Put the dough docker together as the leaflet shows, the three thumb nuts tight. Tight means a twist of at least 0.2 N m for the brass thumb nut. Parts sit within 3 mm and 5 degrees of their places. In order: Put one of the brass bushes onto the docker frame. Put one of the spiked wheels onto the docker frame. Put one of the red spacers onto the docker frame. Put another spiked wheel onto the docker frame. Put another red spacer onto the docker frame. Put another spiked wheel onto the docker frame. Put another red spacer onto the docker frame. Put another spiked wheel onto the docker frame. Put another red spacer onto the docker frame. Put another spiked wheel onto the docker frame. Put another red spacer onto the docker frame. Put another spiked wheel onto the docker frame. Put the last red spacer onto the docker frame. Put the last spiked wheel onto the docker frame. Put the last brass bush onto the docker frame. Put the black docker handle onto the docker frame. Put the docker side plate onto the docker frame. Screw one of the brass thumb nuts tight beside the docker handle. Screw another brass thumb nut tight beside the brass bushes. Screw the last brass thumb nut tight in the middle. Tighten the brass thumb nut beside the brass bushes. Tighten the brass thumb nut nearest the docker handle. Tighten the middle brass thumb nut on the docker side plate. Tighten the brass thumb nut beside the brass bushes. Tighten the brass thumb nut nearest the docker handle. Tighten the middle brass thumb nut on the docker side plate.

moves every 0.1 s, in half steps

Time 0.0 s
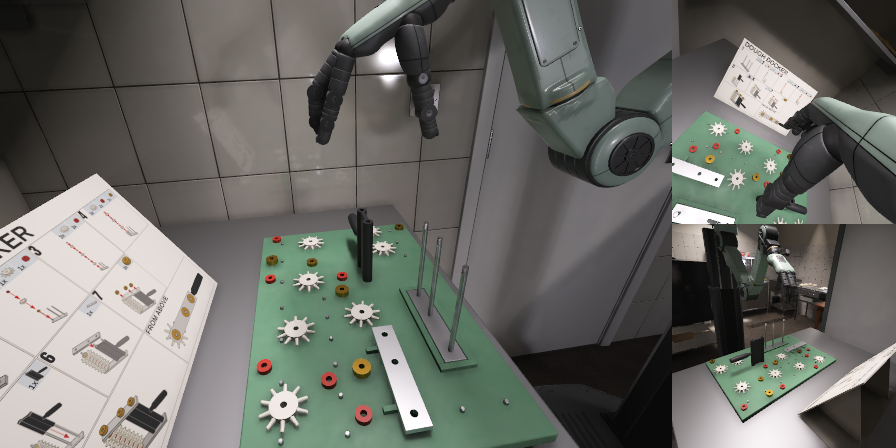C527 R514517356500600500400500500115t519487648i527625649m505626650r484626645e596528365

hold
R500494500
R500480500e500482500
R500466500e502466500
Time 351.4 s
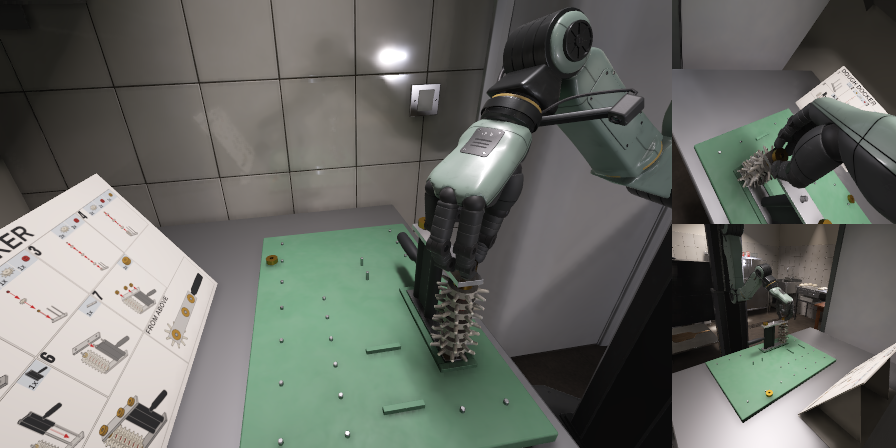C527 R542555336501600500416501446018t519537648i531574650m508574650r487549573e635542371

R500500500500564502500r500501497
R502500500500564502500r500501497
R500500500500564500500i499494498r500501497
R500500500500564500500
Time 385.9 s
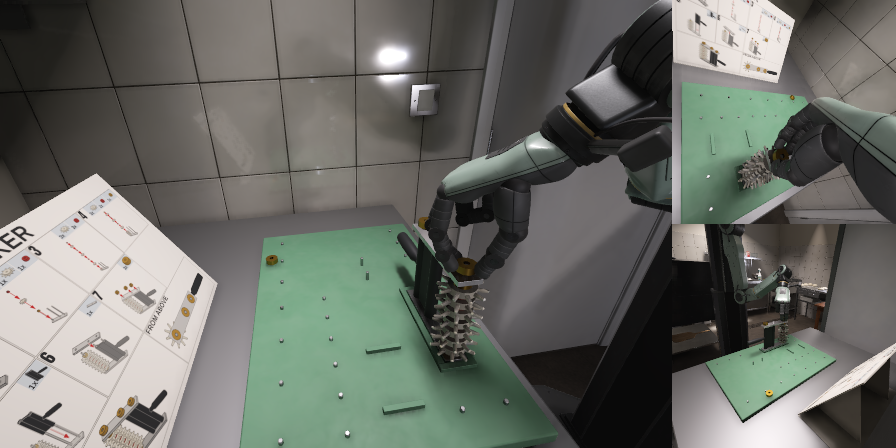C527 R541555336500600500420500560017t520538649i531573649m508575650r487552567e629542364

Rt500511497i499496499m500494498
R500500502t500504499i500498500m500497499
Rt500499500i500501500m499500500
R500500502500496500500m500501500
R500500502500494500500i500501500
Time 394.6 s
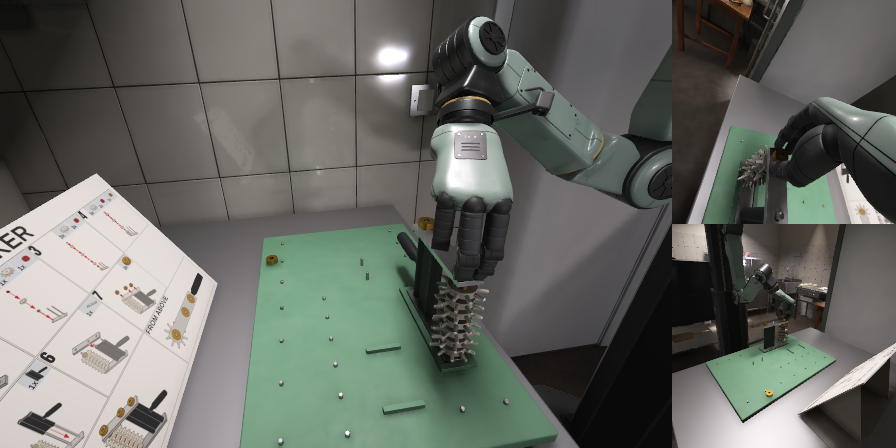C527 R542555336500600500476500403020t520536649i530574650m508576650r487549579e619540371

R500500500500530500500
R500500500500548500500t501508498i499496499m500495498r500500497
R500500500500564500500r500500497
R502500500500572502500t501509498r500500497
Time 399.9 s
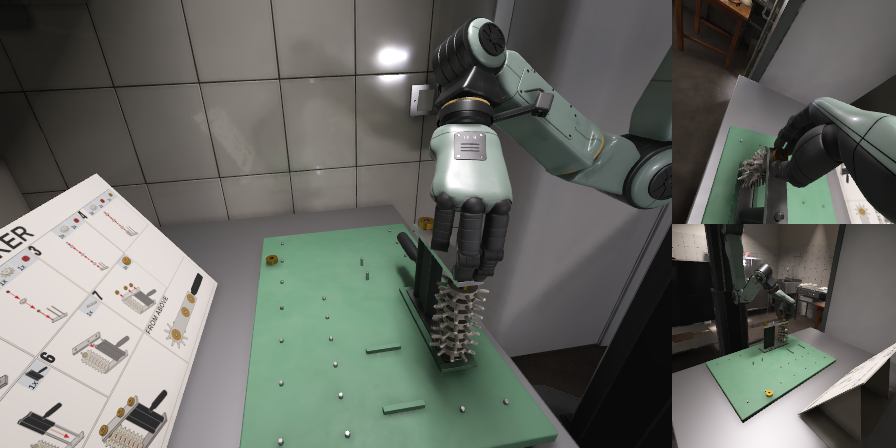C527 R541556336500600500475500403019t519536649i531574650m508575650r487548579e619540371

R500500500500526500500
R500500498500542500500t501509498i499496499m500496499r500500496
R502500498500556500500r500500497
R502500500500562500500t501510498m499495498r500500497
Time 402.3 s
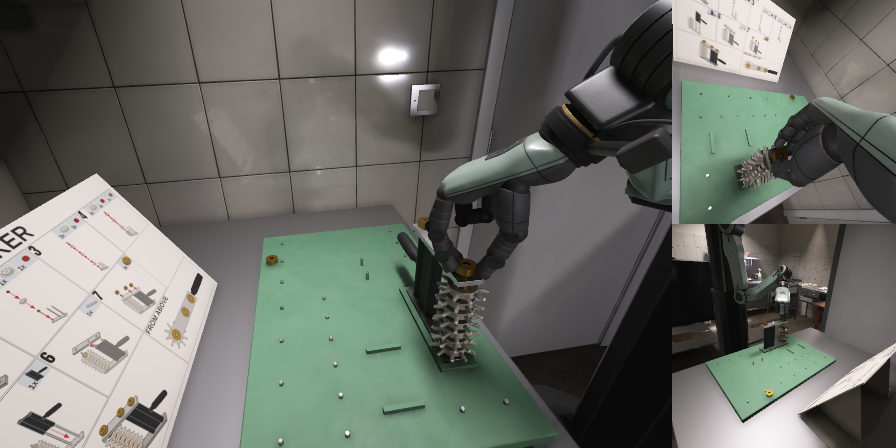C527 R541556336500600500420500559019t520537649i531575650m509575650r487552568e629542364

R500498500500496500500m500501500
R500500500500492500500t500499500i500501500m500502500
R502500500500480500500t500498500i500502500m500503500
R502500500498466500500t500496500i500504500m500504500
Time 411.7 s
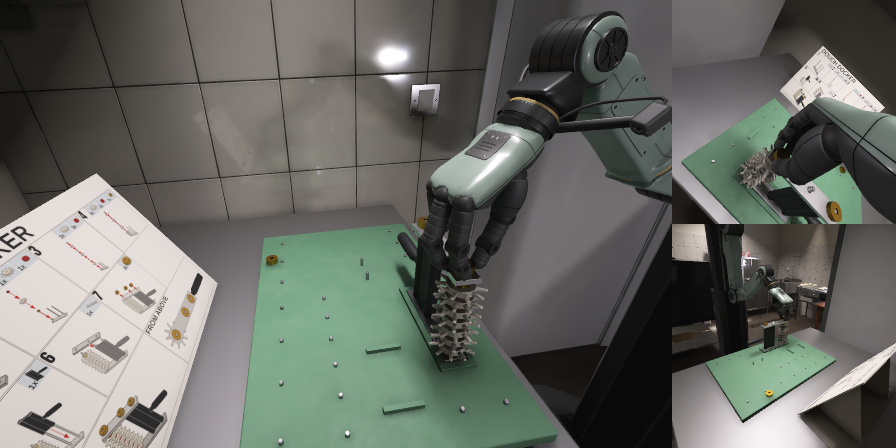C527 R541556336500600500407500463015t519540649i530572650m507576650r487551568e639542372

R500502502502524500500
R500502502502522500500
R500500504500522500500
R500500504500524500500
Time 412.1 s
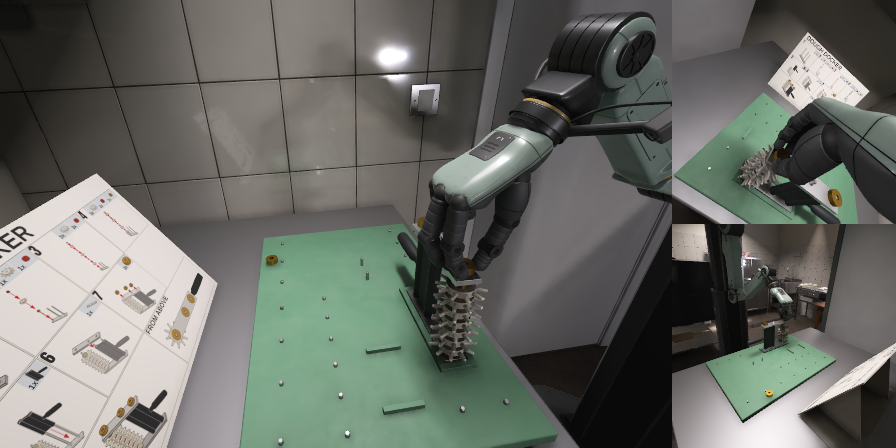C527 R541556336500600500402500482015t519540649i530572650m507576650r487551568e640542372

R500502504500524500500
R500502502500522498500t503531488m500483492
R500502504500522498500
R500502504502524500500
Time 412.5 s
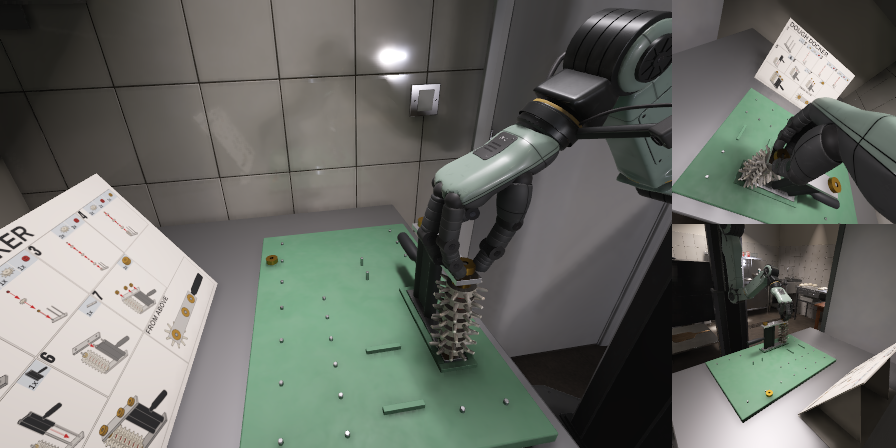C527 R541556336500600500400500497015t519540649i530572650m508576650r487551568e639542372

R500502504502524500500
R500502504500524498500
R500502504500524498500
R500502504500524498500
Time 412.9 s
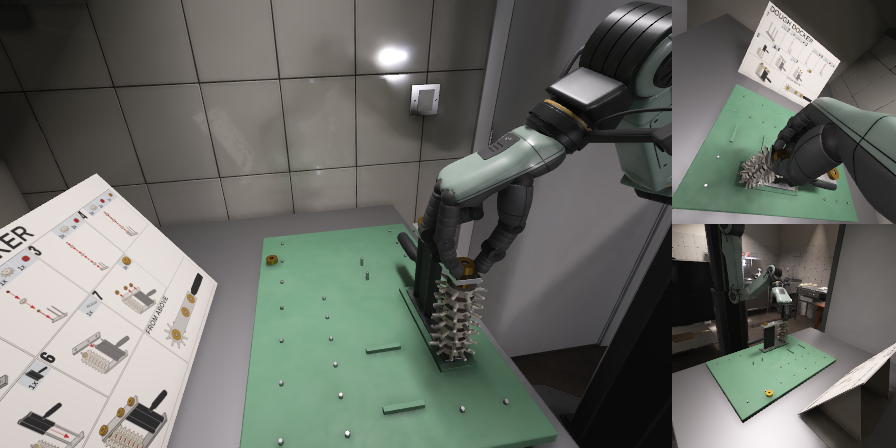C527 R541555336500600500401500514015t518540649i530571650m509576650r487551568e637542371

R502502504500522500500
R502502504502522500500
R502502504502522498500
R500502504500520498500t506531487i498487495m498482491
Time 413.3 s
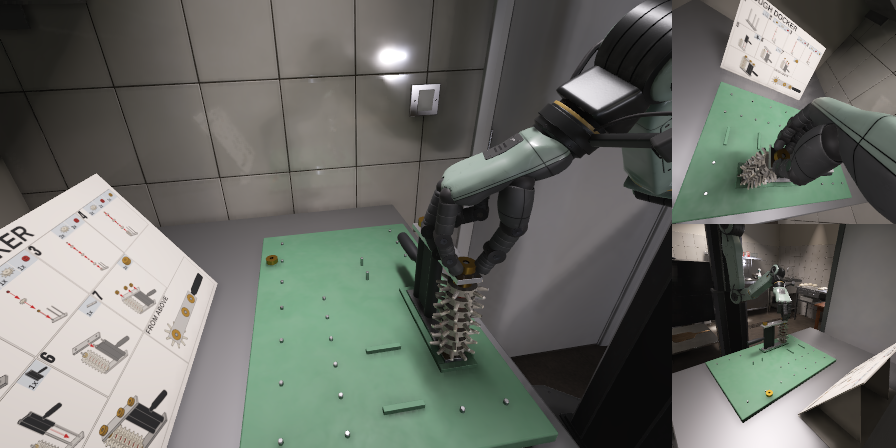C527 R541555336499600500405499532015t517539649i530571649m509576650r487551568e635542369

R500502504500514498500
R500502504500508498500
hold
hold
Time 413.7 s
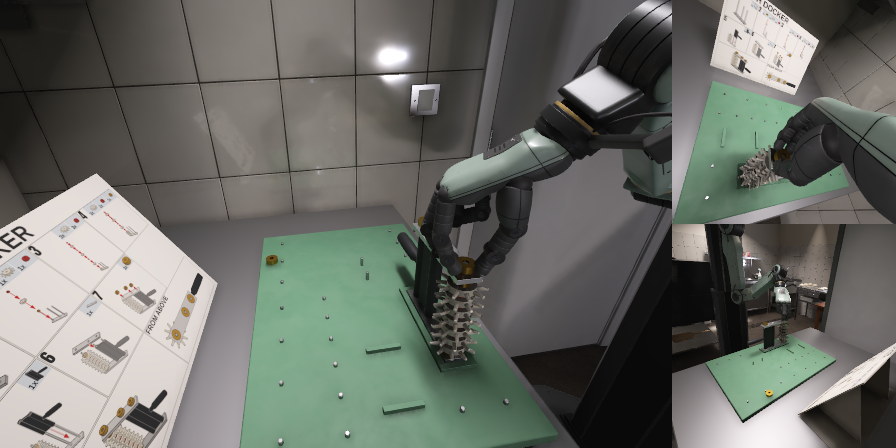C527 R541555336500600500408500539015t518539648i531570649m508576649r487551568e633542368

R500500502500500500500
hold
Rt507532488i498488496m499482492
hold
Rt506527490i498490496m499484493
Rt502512497i499496499m500493498
Rt499500500i499500500m501500500
Rt499500500i500501500m500501500
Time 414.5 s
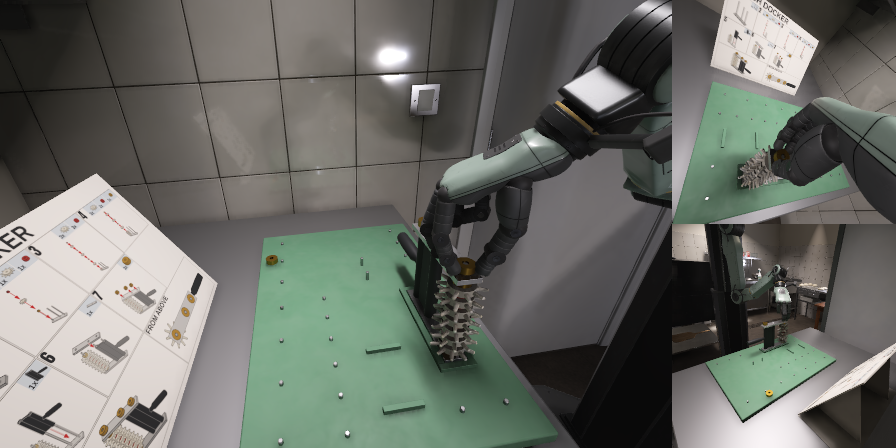C527 R541555336499600499408500538017t518538649i531571650m508577650r487551568e633542368

R502500502t500500499
Rt500501499i500501499m499501499
Rt500500499i500502499m500502499
Rt500496500i500506500m500505500r500499502
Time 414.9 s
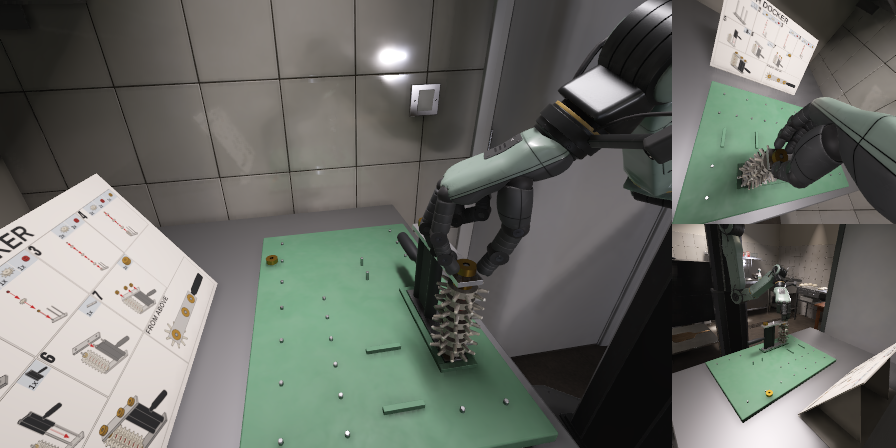C527 R541555336500600500408500539022t518535648i531574649m508579649r487551568e633542368

Rt501495500i499507501m500504501r500499506
Rt501497500m500502501r500497508
Ri500502500m500499500r500498508
Rt501501500m500498500r500499506
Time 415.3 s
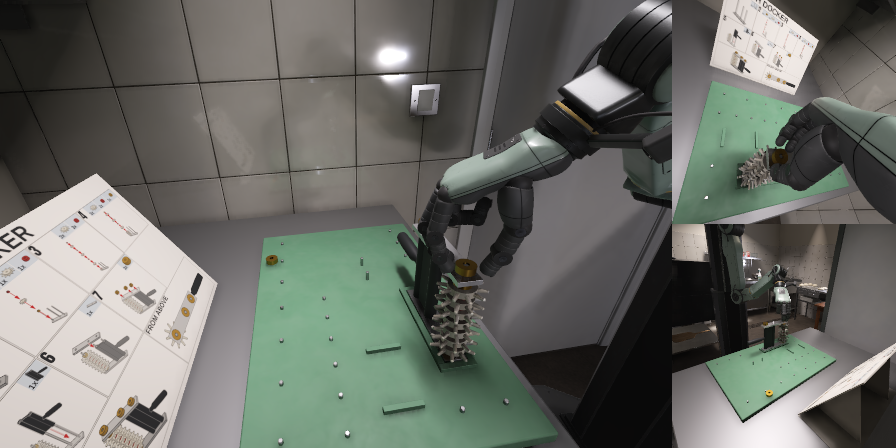C527 R541555336500600500408500539029t519532648i531580650m508581650r487548577e633542368

hold
hold
R500500500500498500500r500500501
R500502502502494500500
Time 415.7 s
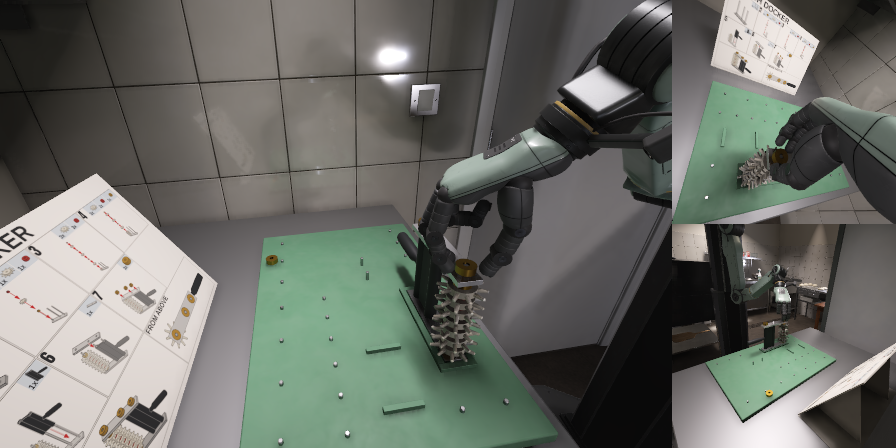C527 R541555336500600500407500538028t519532649i531580650m508580650r487548579e633542368

R502502502502482500500
R502500502500466500500
R500498500498450500500
R500498500500438500500
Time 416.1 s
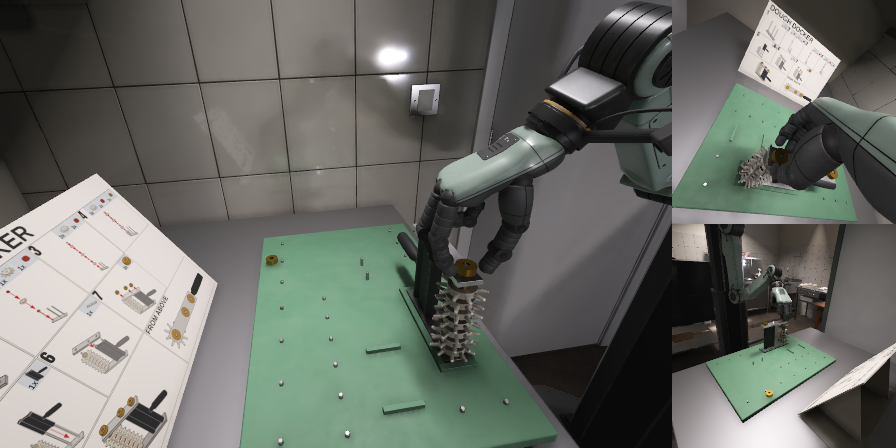C527 R541556336500600500400500508028t519532649i531580650m508580650r487548580e637542371

R500500502500434500500
R500500500498434500500
R500500500498434500500
R500500502500436500500
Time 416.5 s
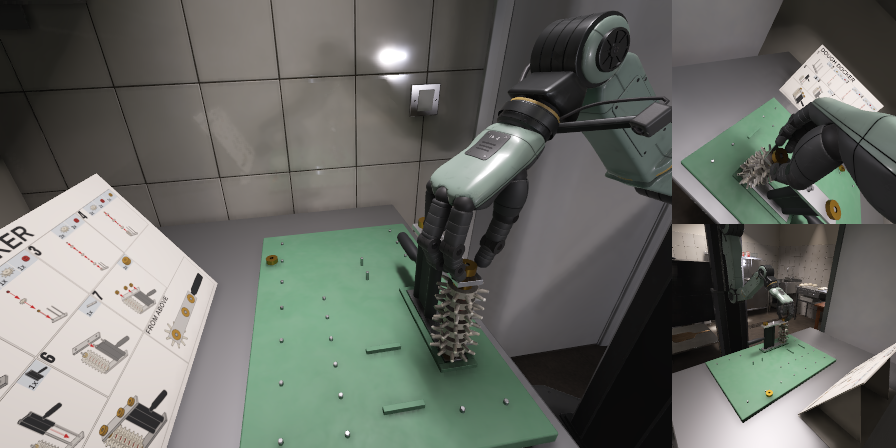C527 R541556336500600500409500459028t519532649i531580650m508580650r487548580e639542372

R498500502500446500500
R498500500500462500500
R500500500500480500500
hold
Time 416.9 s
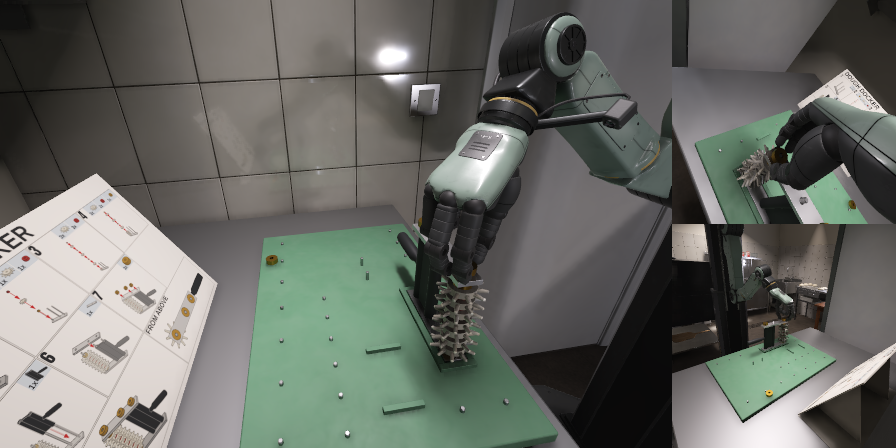C527 R541556336500600501422500438028t519532649i531580650m508580650r487548580e635542371

hold
hold
Rt500501500i500499500m500499500
Rt500504500i500496500m500496500
R500500498500502500500t500504500m500496500
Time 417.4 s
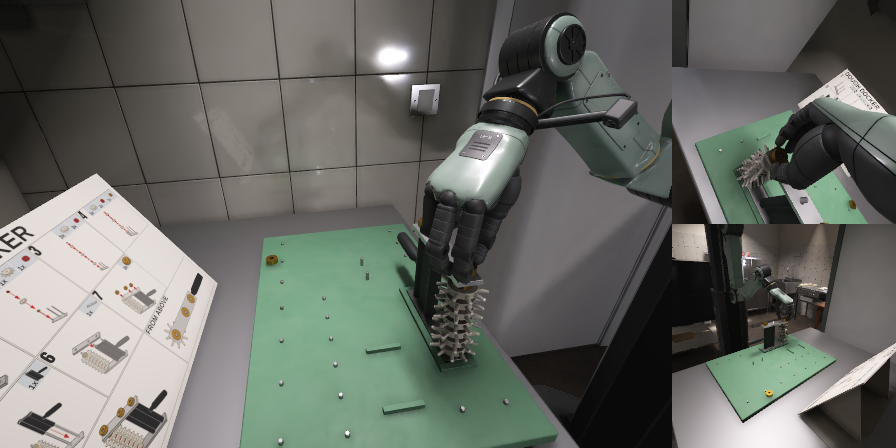C527 R541556336500600500421500438026t520534649i531579650m508579650r487548580e635542371

Rt500504500i500496500m500495500
R502500498500502500500t500499500i500496500m500495500
Ri500496500m500495500
R500502500500506500500i500496500m500501500
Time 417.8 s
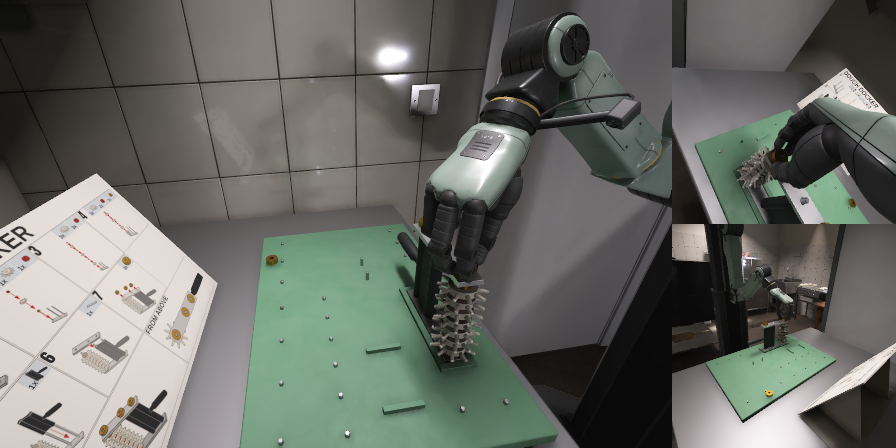C527 R541556336500600500421500439021t519534649i531574650m508574650r487548580e635542371

R500502500500510500500i500495500
R502500502500512500500t501508498i499498499m500496498
R502500502500514500500t502519495i498493497m500489496r500500497
R500500502500518500500t502521494i498492496m500489496r500500496
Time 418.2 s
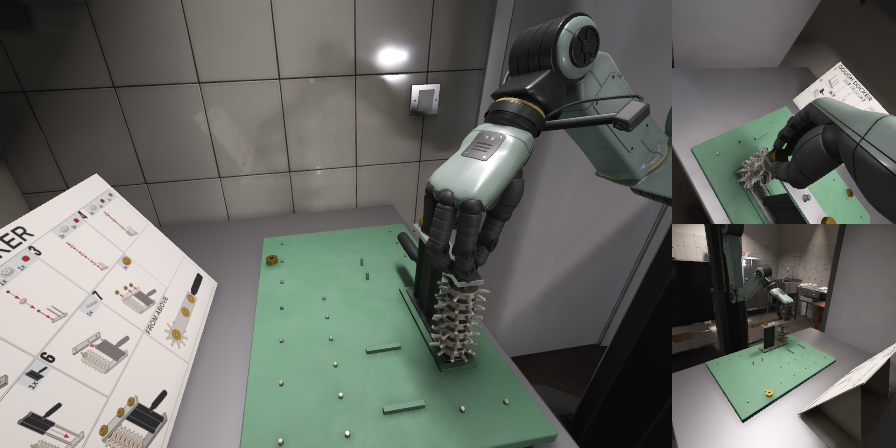C527 R541556336500600500416500445019t519535648i531572650m508574650r487548580e637542371

R500498500500518500500t502520494i498490497m499489496
R500498500500518500500t503523493i498489497m499487495r500500497
R500498502500518500500t503521494i498491497r500500497
R500498502500518500500t504524492i498489496m499485494r500500497
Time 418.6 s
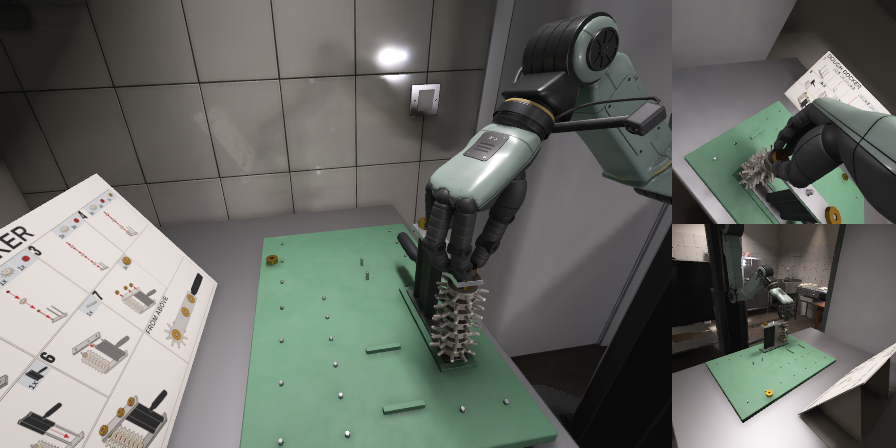C527 R541556336500600500410500457016t518537648i531571650m508574650r487548575e638542372

R500500502500518500500t505527490i498488495m499483492r500501497
R500500502500518500500t506530489i498487495m499482492r500501497
R500500502500518500500r500501497
R502498502500518500500r500501497
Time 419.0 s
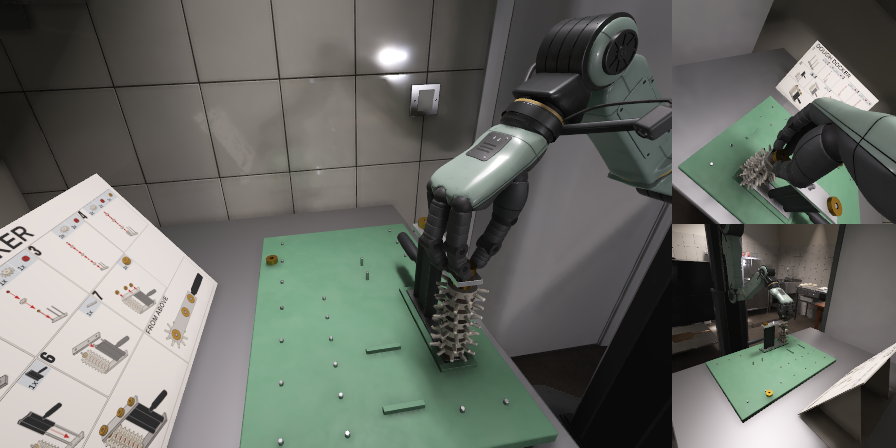C527 R541556336500600500405500470015t517538648i531570649m508574650r487549571e639542372

R502498502500518500500t508529489
R500500502500518500500
R500500500500518500500m499481491r500502499
R500498502500518500500
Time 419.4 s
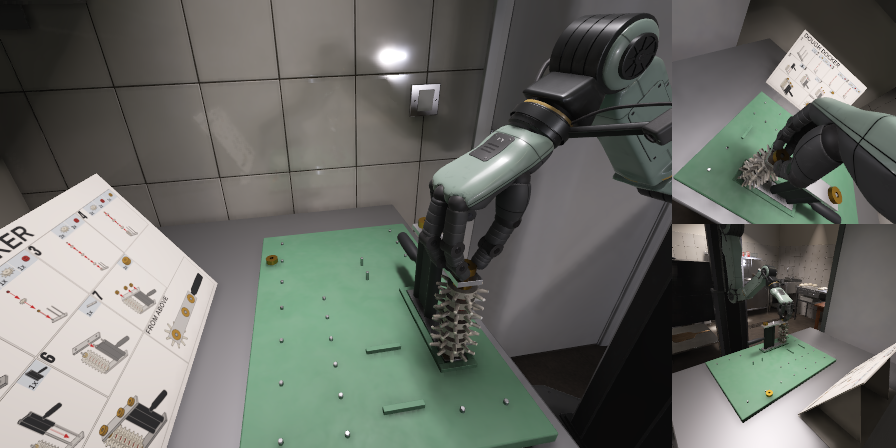C527 R541556336500600500401500484014t516538648i531570649m508574650r487551568e640542372

R500498502500518500500
R500498502500518500500
R500498502500518500500t510529489
R500498500500518500500
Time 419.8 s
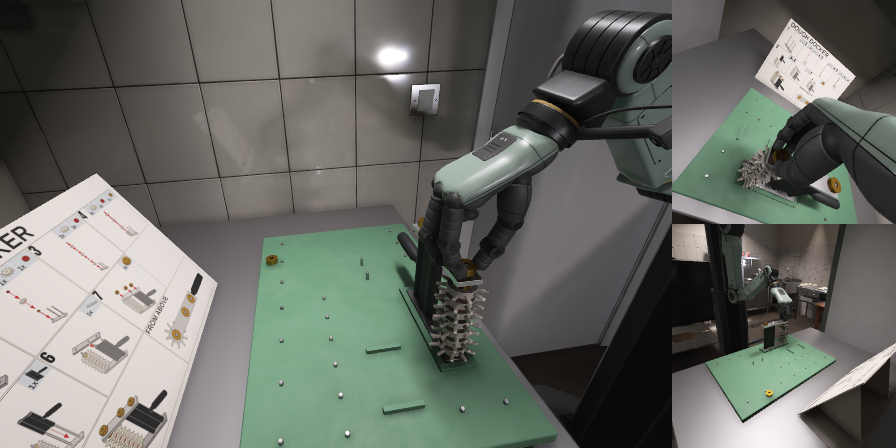C527 R541556336500600500400500498014t516538648i532570649m509574650r487552568e639542372

R502498500500518500500
R502498500500518500500
R500498502500518500500
R500498500500518500500
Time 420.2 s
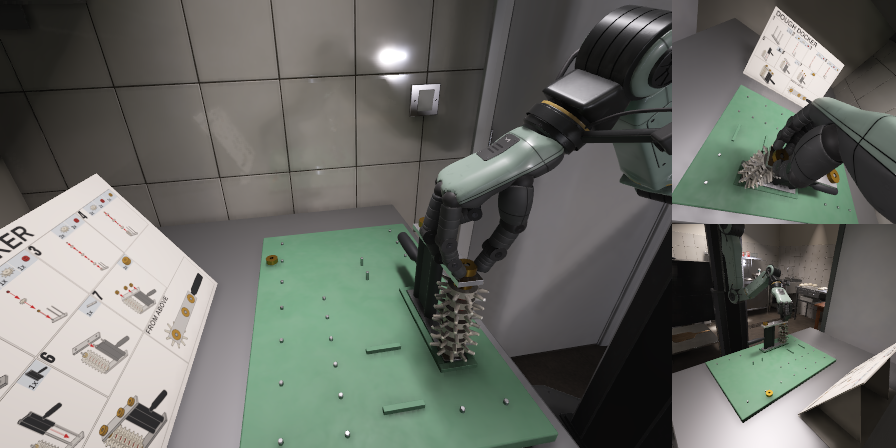C527 R541556336499600500401500511015t518538648i532570649m509574650r487552568e638542371

R500498500500518498500
R500498502500518498500
R500498502500518500500t510529489m498481491
R502498500502518500500
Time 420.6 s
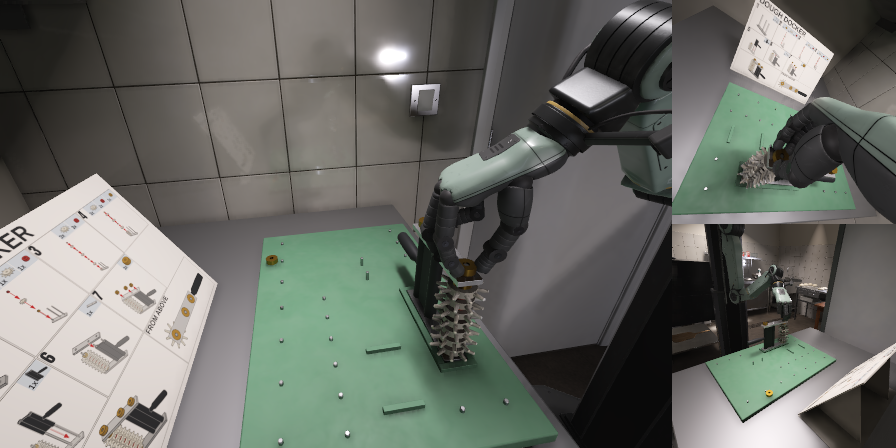C527 R541556336500600500403500522014t517538648i532570649m509574650r487552568e636542370

R502500500502518500500
R500500502500518500500
R500498502500518500500
R500498502500520500500
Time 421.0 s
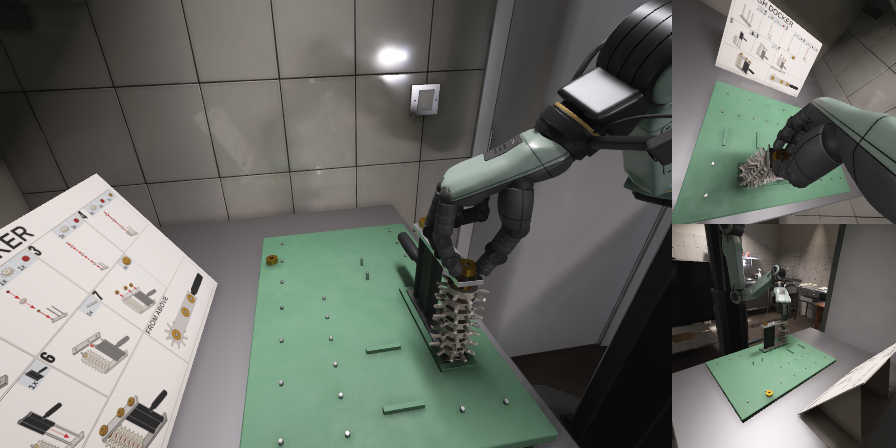C527 R541556336500600500407500536014t518538648i532570649m507573650r487552568e634542369

R500498502500520500500
R502500502500518498500
R500500500500518498500
R500498502500516500500
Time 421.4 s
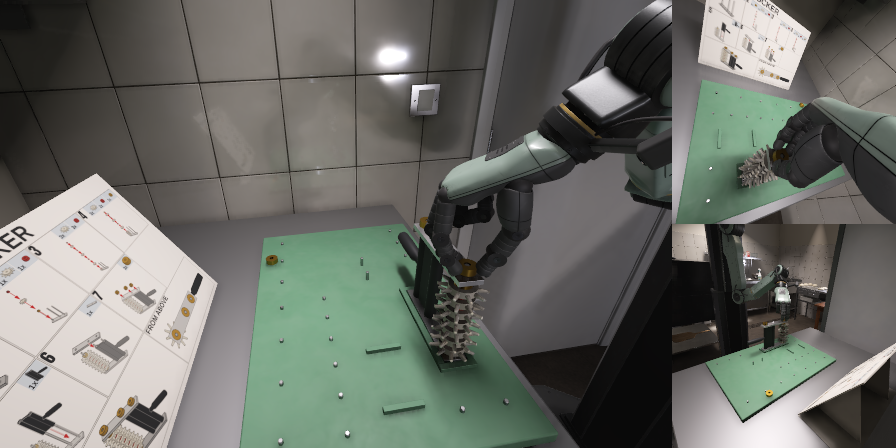C527 R541556336500600500413500548014t518538648i532570649m507573650r487552568e631542367

R500500502500510500500
R502500502500506500500
hold
Rt510529489
